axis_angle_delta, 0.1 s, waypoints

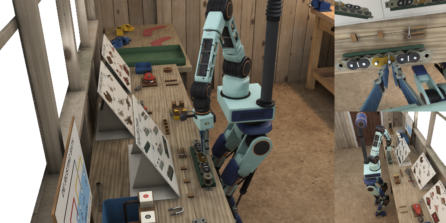R 247 345 77, -7 0 -100, 16 -99 -1, 13. Base. Camera 523 1754 1007, -7 -88 -46, -99 10 -3

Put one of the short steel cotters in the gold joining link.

position: 0.0 0.0 0.0; rotation: -0.08 -0.05 -1.00 0.5; gripper: 2.1
base: 0.0 0.0 0.0
